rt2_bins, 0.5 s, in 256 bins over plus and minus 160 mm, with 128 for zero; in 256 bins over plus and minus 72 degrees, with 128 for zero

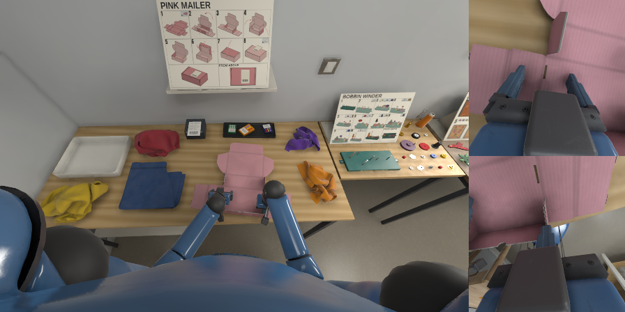R 371 -110 79, 1 1 -100, -3 -100 -1, 0. L 459 101 20, 58 0 -81, 0 -100 0, 86. Base. Camera 95 4 918, 55 5 -83, 9 -100 0

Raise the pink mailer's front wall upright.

0 131 128 123 128 128 128 252 132 125 139 128 128 128 20 128 128 128
